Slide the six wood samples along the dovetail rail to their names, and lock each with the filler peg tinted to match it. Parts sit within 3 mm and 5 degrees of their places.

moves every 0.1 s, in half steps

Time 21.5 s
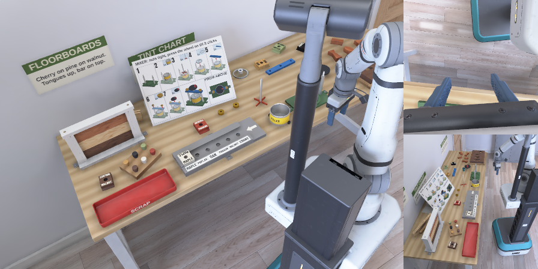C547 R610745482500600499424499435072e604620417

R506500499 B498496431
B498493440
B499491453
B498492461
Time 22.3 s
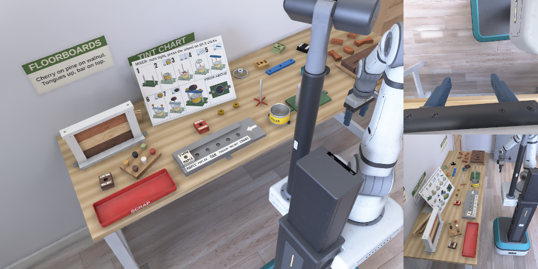C547 R622745479500600499415499447072e608620416

B505492517
B507492530
R502500501 B510492546
R497500500 B512492559
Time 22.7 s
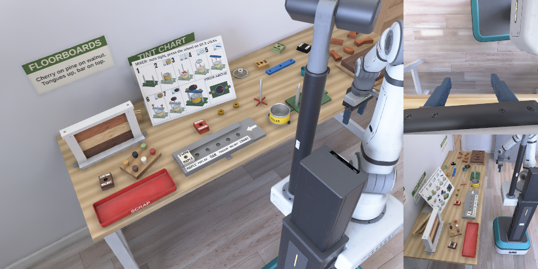C547 R621745482500600499417499444072e610620418

B514493572
R500500500 B516494585
B518494596
R497500500 B519495604
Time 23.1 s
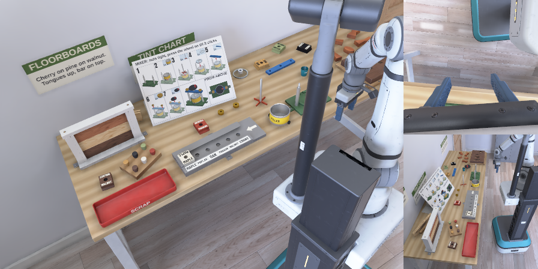C547 R614745488500600499425499434072e611620423

B521497614
B522497624
B523499630
B525501637
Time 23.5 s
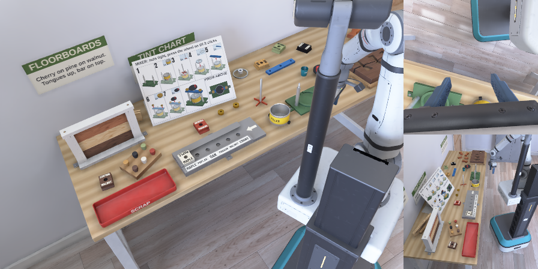C547 R602745496500600499440499420072e612620431

B526502641
B526503644
R500500497 B526505647
B529508644
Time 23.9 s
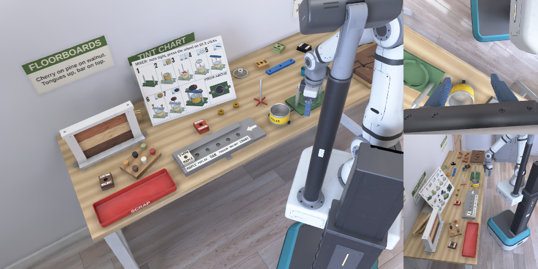C547 R581745500500600500464500407072e609620440

B528507634
B525504629
B529509627
B531512615
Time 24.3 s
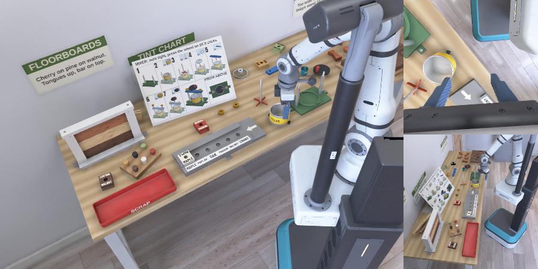C547 R557745499500600499493499400072e602620449

R493506510 B525503596
B523504600
R502496497 B524510591
B519505581
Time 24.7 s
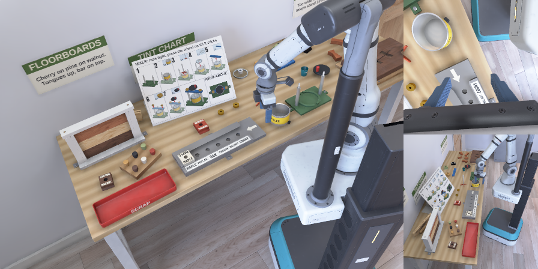C547 R539746495501600499517499401072e595620456

B517504579
B519509571
B517508560
B513504552
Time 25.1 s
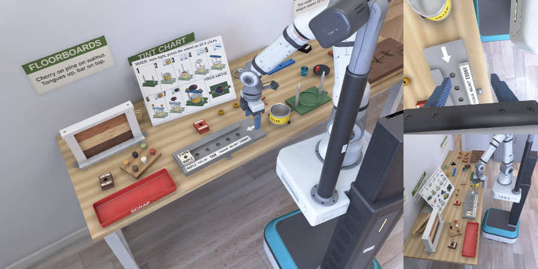C547 R528745486501600499536499407072e589620460

R515492496 B513507547
B511508540
B508506533
B506507529
